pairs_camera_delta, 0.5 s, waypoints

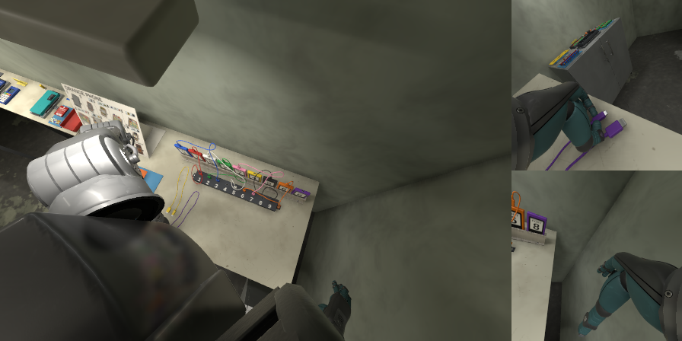R 231 426 610, -1 32 95, 80 -56 20, 96, tips 15 -12 123, 21 106 124, 4 106 125, -13 107 122. L -430 323 917, -8 35 93, -59 -77 24, 2, tips 17 -34 106, 18 -57 108, 6 -45 63, -10 -43 56. Base. Camera 970, 0 -31 -95

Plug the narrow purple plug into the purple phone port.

R: position x=+0 y=-1 z=+0 rotation rx=+0.5 ry=-0.5 rz=+0.2 | L: position x=+27 y=-10 z=-52 rotation rx=+6.9 ry=-0.3 rz=-11.8 grip=-2 thumb thumb_x=+2 thumb_y=-16 thumb_z=-8 index index_x=+3 index_y=+15 index_z=-9 middle middle_x=+0 middle_y=+0 middle_z=-1 ring ring_x=+0 ring_y=+1 ring_z=+0 | base forward=+0 left=+0 turn_left=+0.0
